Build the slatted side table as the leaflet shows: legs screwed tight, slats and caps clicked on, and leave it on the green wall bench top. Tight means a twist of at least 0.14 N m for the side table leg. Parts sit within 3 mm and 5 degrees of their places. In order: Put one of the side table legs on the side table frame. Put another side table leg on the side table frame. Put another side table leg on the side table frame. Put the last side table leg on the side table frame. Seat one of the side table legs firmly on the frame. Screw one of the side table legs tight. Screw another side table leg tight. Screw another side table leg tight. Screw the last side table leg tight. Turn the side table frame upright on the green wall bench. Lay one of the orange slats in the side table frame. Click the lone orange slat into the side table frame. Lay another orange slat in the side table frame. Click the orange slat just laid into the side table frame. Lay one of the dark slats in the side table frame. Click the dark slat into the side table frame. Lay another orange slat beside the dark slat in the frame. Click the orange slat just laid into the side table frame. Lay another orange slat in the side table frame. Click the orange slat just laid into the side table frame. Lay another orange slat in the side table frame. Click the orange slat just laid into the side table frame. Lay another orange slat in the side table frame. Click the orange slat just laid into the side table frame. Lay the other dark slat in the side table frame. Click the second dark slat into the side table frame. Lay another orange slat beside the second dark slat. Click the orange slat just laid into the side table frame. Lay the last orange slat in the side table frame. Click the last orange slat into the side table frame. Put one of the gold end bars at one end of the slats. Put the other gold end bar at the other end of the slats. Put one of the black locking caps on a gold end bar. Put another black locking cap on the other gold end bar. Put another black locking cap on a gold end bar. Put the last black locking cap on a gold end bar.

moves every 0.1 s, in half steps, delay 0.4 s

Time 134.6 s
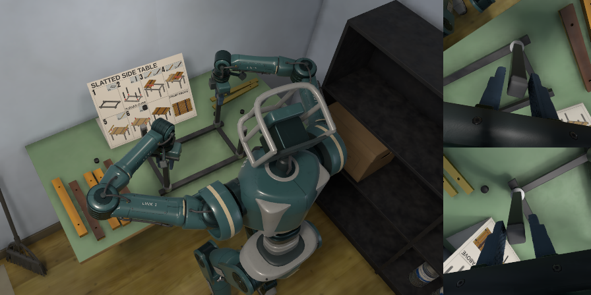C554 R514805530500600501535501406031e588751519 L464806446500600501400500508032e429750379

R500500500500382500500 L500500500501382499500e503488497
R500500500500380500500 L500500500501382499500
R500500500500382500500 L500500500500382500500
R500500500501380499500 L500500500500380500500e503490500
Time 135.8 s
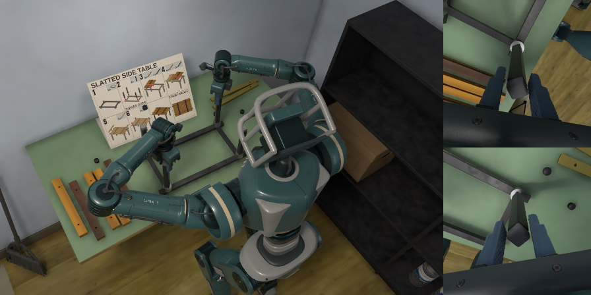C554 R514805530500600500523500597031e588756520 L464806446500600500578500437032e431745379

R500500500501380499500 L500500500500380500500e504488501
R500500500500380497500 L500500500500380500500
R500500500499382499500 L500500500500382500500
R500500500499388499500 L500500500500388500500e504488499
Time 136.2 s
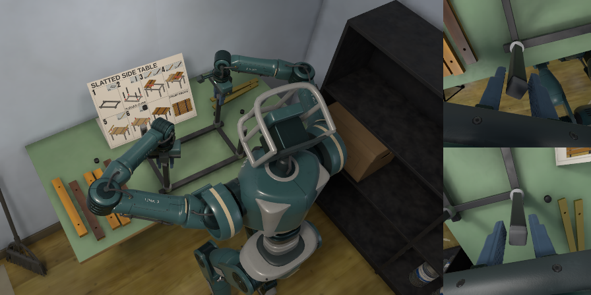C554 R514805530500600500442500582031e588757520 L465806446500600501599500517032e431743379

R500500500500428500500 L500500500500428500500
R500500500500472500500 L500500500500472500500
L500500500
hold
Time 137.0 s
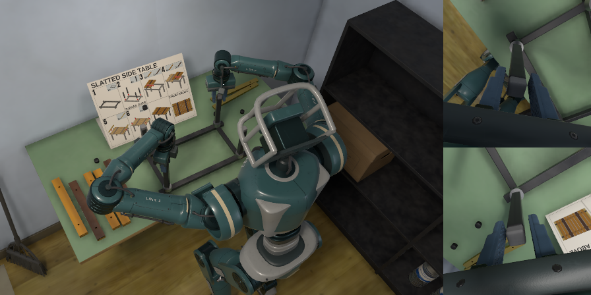C554 R514805530500600500403500477031e587758520 L464806446500600501521499598032e432740379

R499500499500508500500 L501500501500508500500
R499500499500548500500 L501500501500548500500
R499500499501592501500 L501500501500592500500e496506499
R500500500501616501500 L501500501500616500500
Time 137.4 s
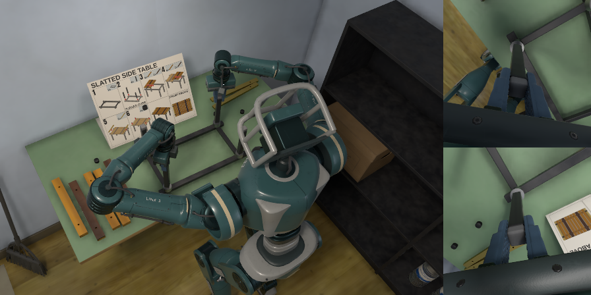C554 R514805530500600500403500477019e588758520 L464806446500600501521499598020e432740379

R500500500501620501500e501486499 L501500501500620500500
R500500500501620501500 L501500501500620500500
R500500500501620501500 L501500501500622500500e497508500
R500500500501618501500 L500500500500620500500
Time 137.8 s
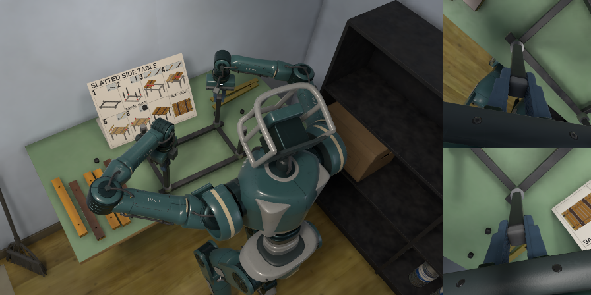C554 R514805530501600500400501510019e588758520 L464806446500600501551499586020e432741379

R500500500501618501500 L501500501500620500500
R499500499501620501500 L501500501500622500500e497508503
R499500499501618501500 L501500501501620501500
R499500499501618501500 L501500501501620501500
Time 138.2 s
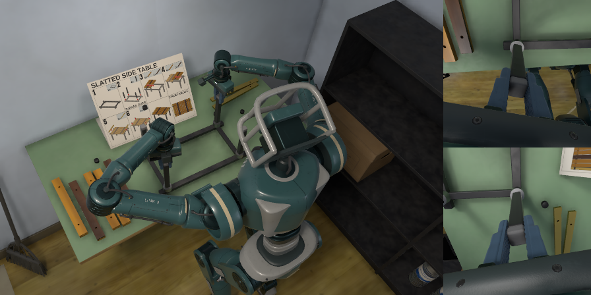C554 R514805530501600500443501582019e587756520 L464806446500600501598500518020e431744379

R500500497501620501500 L500500503500620500500e497506503
R500500497501620501500 L500500503500620500500
R500500497501620501500 L501500501501620501500
R497500497501620501500 L501500501501620501500e499506501
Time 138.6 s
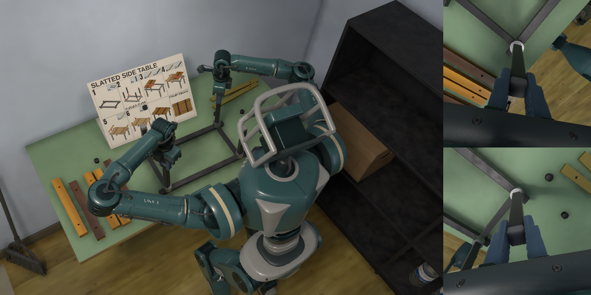C554 R514805530501600499524500597019e587756520 L464806446500600500578500437020e431746379

R497500497503620503500 L501500501501620501500
R497500497503620503500 L501500501501622501500
R497500497501618501500e500486497 L500500503501620501500e499506501
R497500497501618501500 L500500503501620501500
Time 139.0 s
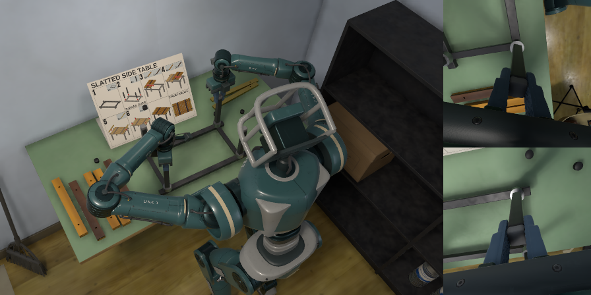C554 R514805530500600499589500546019e588755520 L464806446500600500504500400020e430748379

R497500497501618501500 L500500503501620501500
R496500499501620501500 L500500503501622501500e500506503
R496500499501610501500 L500500503501610501500
R496500499501570501500 L500500503501570501500
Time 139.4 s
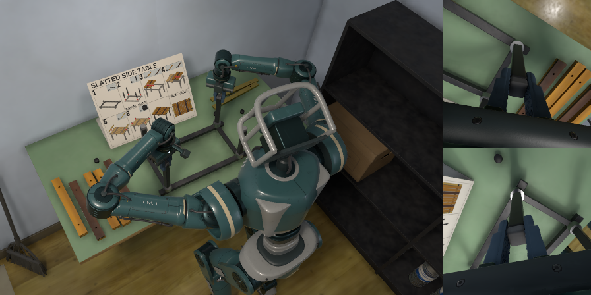C554 R514805530500600500592500462019e588753519 L464806446500600500426500432020e430749379

R497500497501528501500 L500500503501528501500
hold
hold
R497500497503498500512 L500500503501500501512
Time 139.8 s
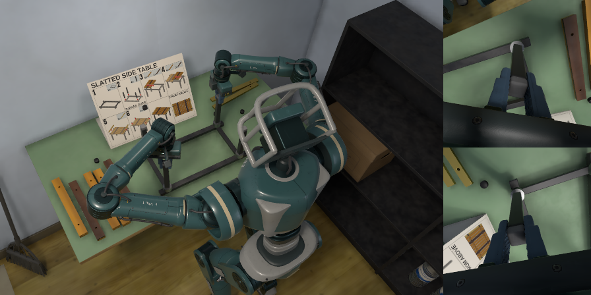C554 R514805530500600500534500406019e588751519 L464806446500600501400500509020e429751379

hold
hold
hold
R500500503500492500500 L501500499500492500500
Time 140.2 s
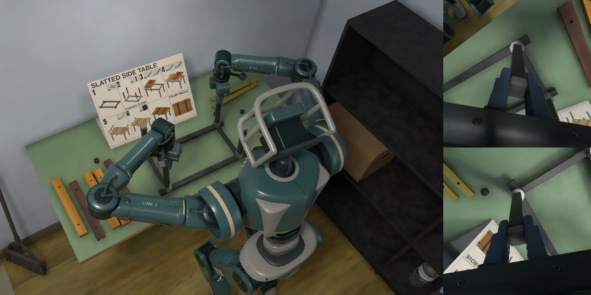C554 R514805530500600500521500402019e588751519 L464806446500600501402500522020e429751379

R500500503500452500500 L501500499500452500500
R500500500500408500500 L500500500501408499500e503490497
R500500500499386499500 L500500500501386499500
R500500500499384499500 L499500499500384500500
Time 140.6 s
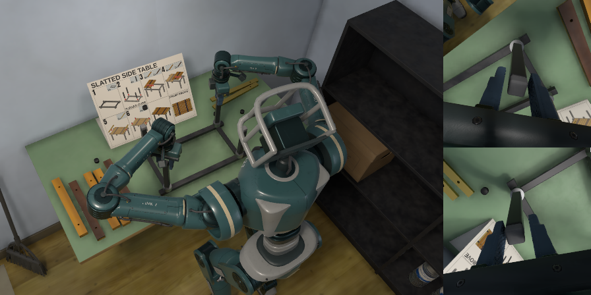C554 R514805530500600501522501402031e588751519 L464806446499600501402499522032e429751380

R500500500501380499500 L499500499500380500500e501494501
R500500500501380499500 L500500500500380500500
R500500500500380500500 L501500501501380499500e503488500
R500502500499380499500 L500502500501380499500
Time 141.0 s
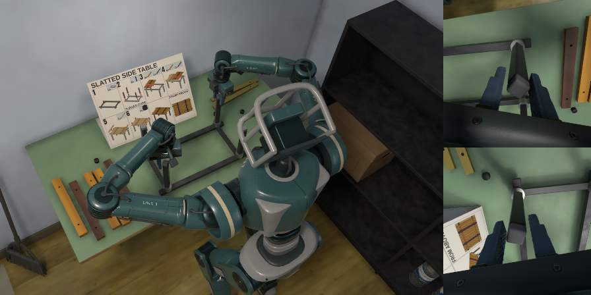C554 R514805530500600500569500428031e588752519 L465806446500600501405500469032e430750379

R500500500500382500500 L500500500500382500500
R499500499501380499500 L499500499500380500500e503490500
R500500500501382499500 L500500500500382500500
R500500500500382500500 L500498500501382499500
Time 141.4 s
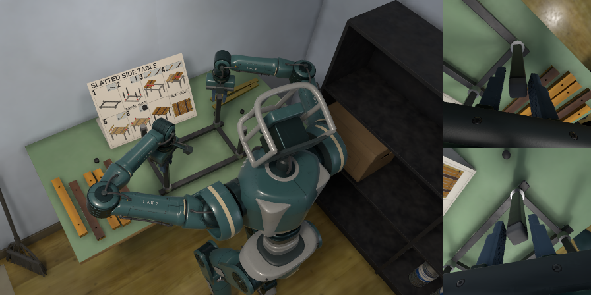C554 R514805530500600500600500505031e588754519 L465806446499600501462501408032e430748380

R500500500499382499500 L500500500501380499500e503492497
R500500500499380499500 L500500500501380499500
R500500500500382500500e500498500 L500500500500382500500
R500500500500382500500 L500500500500382500500
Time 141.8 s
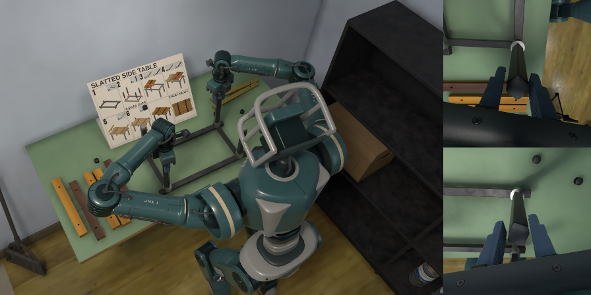C554 R514805530500600501562499579031e588756520 L464806446499600501544501410032e430746379

R500500500501382499500 L500500500500382500500e504486499
R500500500501382499500 L500500500500382500500
R500500500500380500500 L500500500500382500500
R500500500499380499500 L500500500500382500500e503490500
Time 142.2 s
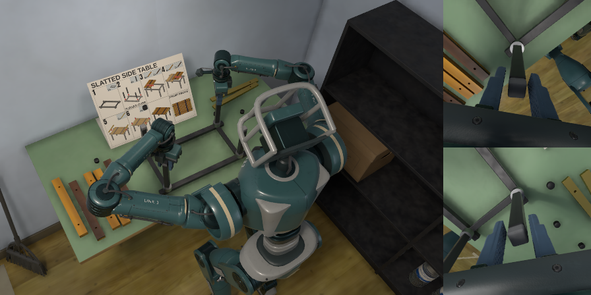C554 R514806530500600500481500598031e588757520 L464806446500600501597500476032e431745379

R500500500500382497500 L500500500501382499500
R500500500500388500500 L500500500501388499500e506488500
R500500500500428500500 L500500500500428500500
R500500500500472500500 L500500500500472500500
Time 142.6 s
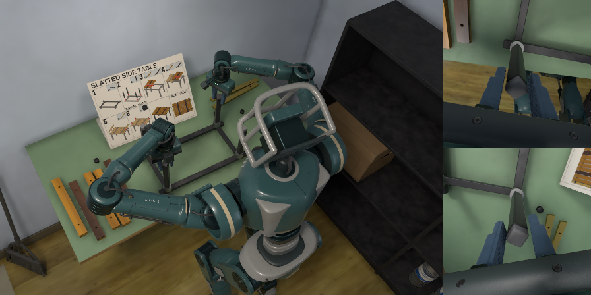C554 R514805530500600501413500550031e588757520 L464806446500600501582500557032e431743379

L500500500500494500500
hold
hold
R500500500500500500468 L500500500500502500468
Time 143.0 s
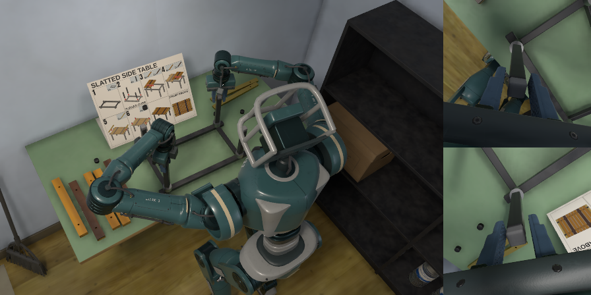C554 R514805530500600500402500480031e588758520 L464806446500600501524499597032e432740379

R500500500
L500500500500500500500
hold
R500500500500508500500 L500500503500508500500
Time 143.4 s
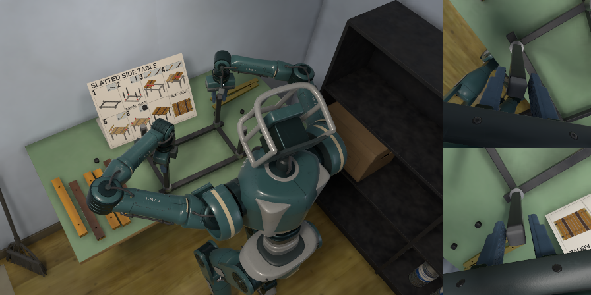C554 R514805530500600500403500477031e588758520 L465806446500600501521499598032e432740379

R500500500500548500500 L500500503500548500500
R500500500500592500500 L501498501500590500500
R500500500500614500500 L501498501500614500500e497508500
R500500500501618501500 L501498501500620500500
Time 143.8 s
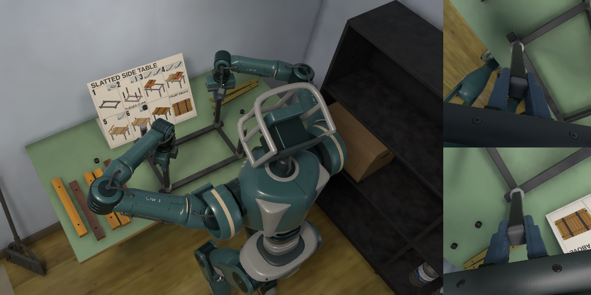C554 R514805530500600500403500477019e588758520 L464806446500600501522499598020e432740379

R500500500500620503500e500492500 L501498501500622500500
R500500500500618503500 L501498501500618500500
R500500500500620503500 L501500501501620501500e499506501
R500500500500620503500 L501498501501622501500
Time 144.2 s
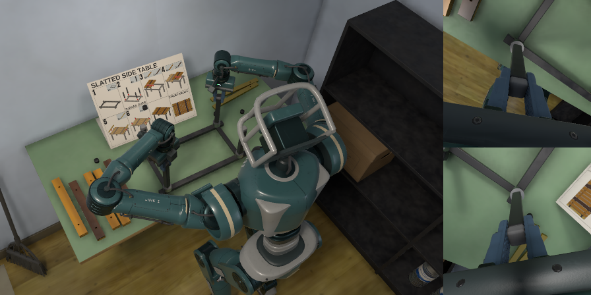C554 R514805530501600500405501530019e587758520 L464806446500600501568499573020e432742379

R500500497501620501500 L501498501501622501500
R500500497501618501500 L499500501501620501500e499508501
R500500497503618503500 L499500501501620501500
R499500499503618503500e504486499 L500500503501618501500
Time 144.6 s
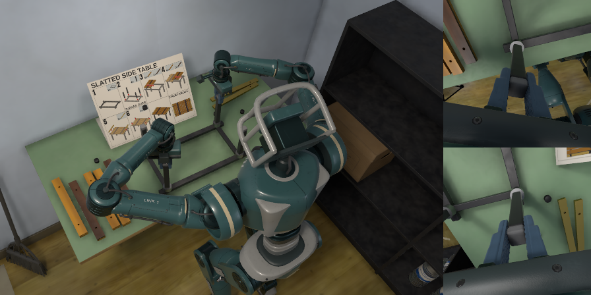C554 R514806530501600500460501592019e587757520 L464806446500600501600500497020e431744379

R499500499501620501500 L500498503501620501500
R499500499501618501500 L501498501501618501500e499506501
R497500497503618503500 L501498501501620501500
R497500497503618503500 L501498501501620501500
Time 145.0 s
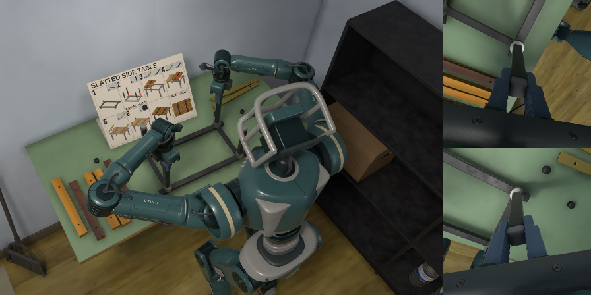C554 R514806530501600500544500590019e588756520 L464806446500600500562500422020e430746379

R497500497501620501500 L500498503501622501500e499504501
R497500497501620501500 L500498503501620501500
R497500497501618501500 L500498503501618501500
R497500497501618501500 L500498503501620501500e499508501
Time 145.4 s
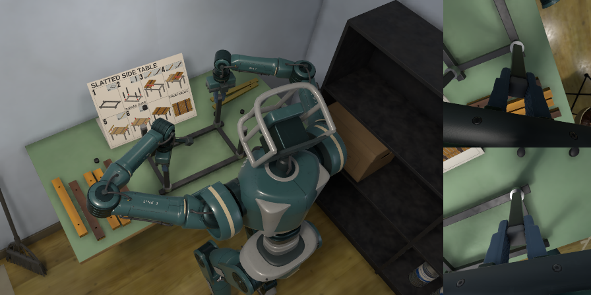C554 R514806530500600499597500526019e588754519 L464806446500600500482500402020e430748379

R497500497501618501500 L500498503501620501500
R496500499501612501500 L500498503501612501500e500502500
R496500499501570501500 L500498503501570501500
L500498503501528501500
